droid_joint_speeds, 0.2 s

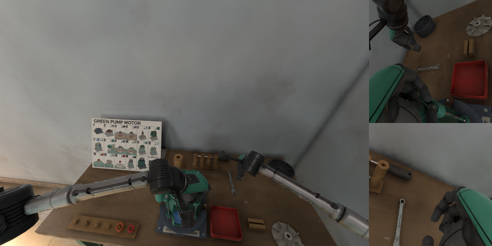R joints 40 44 -60 101 19 -75 74, 509 -199 144, 0 0 -100, 94 -34 0, 12, tips 17 28 106, 17 66 108, 6 43 74, -10 40 66, -21 39 60. L joints 44 43 -69 128 40 -64 24, 333 -5 215, 1 0 -100, -58 82 -1, 3, tips 17 -34 107, 18 -61 108, 6 -43 74, -10 -40 66, -21 -39 60. Torso joints 376. Base. Camera 98 10 693, 82 9 -57, 11 -99 0

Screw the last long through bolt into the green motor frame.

[0.00, 0.00, 0.00, 0.00, 0.00, 0.00, 0.00, 0.87, 0.000, 0.000, 0.000, 0.000, 0.000, 0.000, 0.000, 0.000, 0.000, 0.000, 0.000, 0.000, 0.000, 0.000, 0.000, 0.00, -0.01, -0.01, 0.00, -0.02, -0.01, 0.01, 1.00, 0.005, -0.020, -0.001, 0.006, 0.028, 0.001, 0.000, 0.000, 0.000, 0.000, 0.000, 0.000, 0.000, 0.000, 0.000, 0.000, 0.000, 0.000, 0.00]
